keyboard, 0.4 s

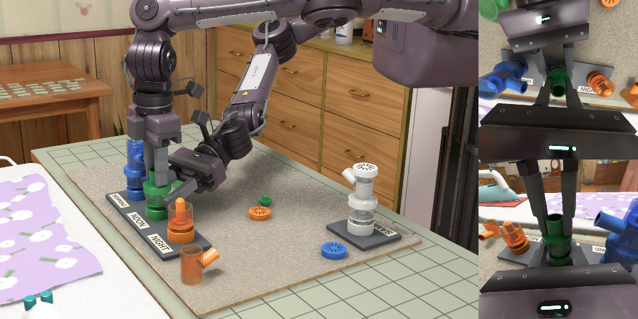R -140 458 1037, -63 29 -72, -75 0 66, 41. L -144 414 1032, 0 100 0, 56 0 -83, 26. Base. Camera 1371, 0 35 94, 100 -1 0

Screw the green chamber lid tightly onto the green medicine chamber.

R> x5 L> d1 f3 e14 x6
